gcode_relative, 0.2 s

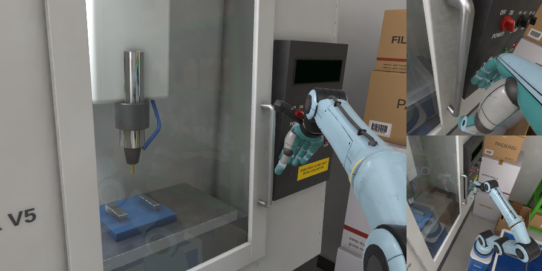R 491 -153 1160, 37 10 -93, 47 -88 9, 72, tips 18 11 148, 25 100 149, 5 102 149, -15 101 145, -33 103 130. Camera -69 626 1473, 74 -63 -25, -64 -77 4

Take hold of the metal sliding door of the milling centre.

G91 G1 X13.8 Y2.3 Z-14.4 A4.0 B-3.5 C-6.0 S64.4
M100 (thumb) 0.0 3.0 0.1
M100 (index) 0.0 -2.0 -0.1
M100 (middle) 0.0 -3.4 0.0
M100 (ring) 0.0 -1.7 0.0
M100 (little) -0.1 -2.6 -0.5
